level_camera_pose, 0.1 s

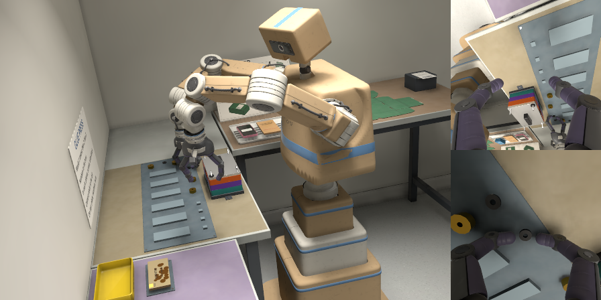R -253 810 1772, 0 100 0, 88 0 -48, 26, tips 0 -22 130, 0 21 131. L -142 628 1295, 2 97 24, -99 0 10, 68, tips 0 43 146, 0 -42 147. Base. Camera 810, -5 39 92, 99 12 0
R437702693500600500588500452026t500500500i500500500 L464657574502597524401500510068t500500500i500500500 B500500500

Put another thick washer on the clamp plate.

R437702693500600500588500452024t500504500i500498500 L464657574502597524401500510069t500501500
